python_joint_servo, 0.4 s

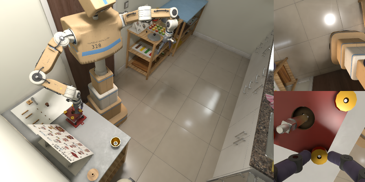R joints 45 59 -76 102 -69 -26 0, 279 -377 144, -1 0 -100, -58 81 0, 22, tips 0 -20 145, 0 19 146. L joints 125 -13 104 91 84 34 -76, 385 414 504, 0 0 -100, 0 -100 0, 126, tips 0 75 146, 0 -74 147. Torso joints 744. Base. Camera 1000 -517 1305, -41 45 -79, 64 76 10
right.servo_j([0.792, 1.024, -1.326, 1.787, -1.207, -0.460, 0.002])
right.gripper.move(0.022)
right.move_thumb(0.000, -0.020, 0.145)
right.move_index(0.000, 0.019, 0.146)
left.servo_j([2.189, -0.224, 1.818, 1.596, 1.462, 0.597, -1.329])
left.gripper.move(0.126)
left.move_thumb(0.000, 0.075, 0.146)
left.move_index(0.000, -0.074, 0.147)
torso.move(0.744)
base.move(0.000, 0.000, 0.000)

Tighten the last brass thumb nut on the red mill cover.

right.servo_j([0.810, 1.036, -1.315, 1.821, -1.244, -0.453, 0.042])
right.gripper.move(0.031)
right.move_thumb(0.000, -0.026, 0.145)
right.move_index(0.000, 0.026, 0.146)
